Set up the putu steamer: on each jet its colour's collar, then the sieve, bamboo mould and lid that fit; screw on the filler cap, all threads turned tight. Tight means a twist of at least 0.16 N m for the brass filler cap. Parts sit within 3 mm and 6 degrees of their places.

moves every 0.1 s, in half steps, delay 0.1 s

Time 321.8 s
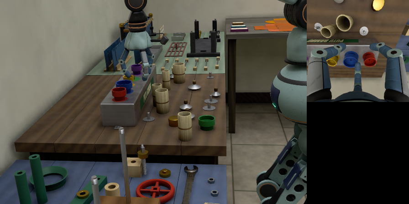C520 R486597581499600500437499422067t500459646i535521646m464521646e560488590

R588522445
R587524447
R585524446
R585524446
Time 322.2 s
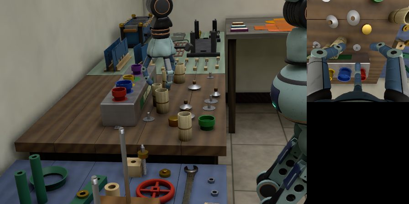C520 R505602569499600500437499422067t500459646i535521646m464521646e568480585

R585524446
R585526446
R581524450
R567520457
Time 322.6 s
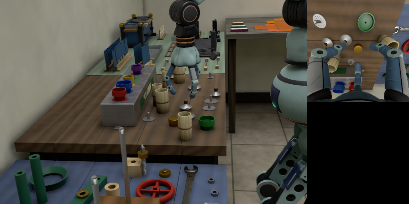C520 R524607557499600500437500423067t500459646i535521646m464521646e574477580

R552514466
R530510481
R517506490
R509502495
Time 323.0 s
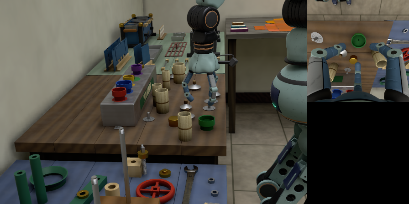C520 R535610550499600500437500422067t500459646i535521646m464521646e577475576

R503500497
hold
hold
hold
R500510500
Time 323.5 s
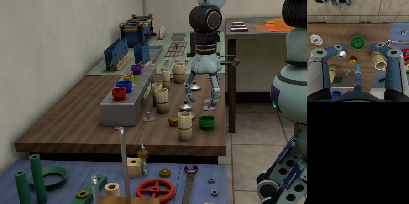C520 R537611549500600500437500422067t500459646i535521646m464521646e578475576

R500524500
R500546500
R500562500
R500564500
